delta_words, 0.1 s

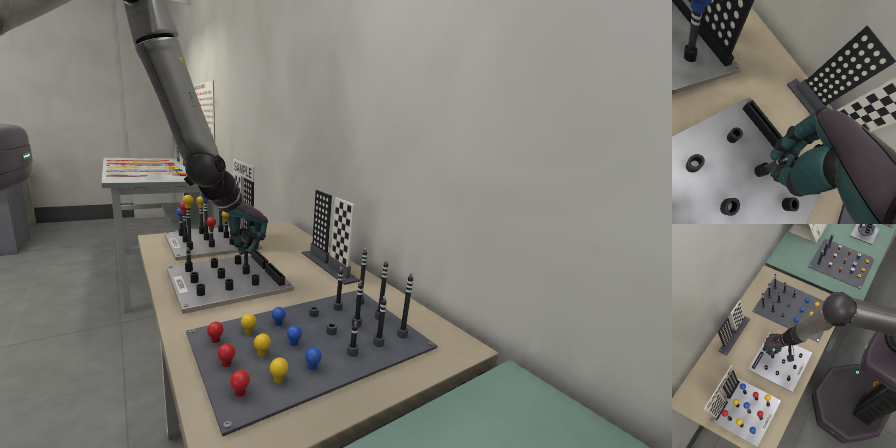R -203 308 801, 0 100 0, 61 0 79, 2, tips 15 37 124, 24 55 126, 6 54 125, -10 41 63, -21 40 57. Base. Camera 1208, 2 27 96, 100 -8 0

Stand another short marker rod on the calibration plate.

R right 1 down 15 near 1 tipaway 0 close 2t500504499i500498500m500497499r500500500l500500500 B500500500
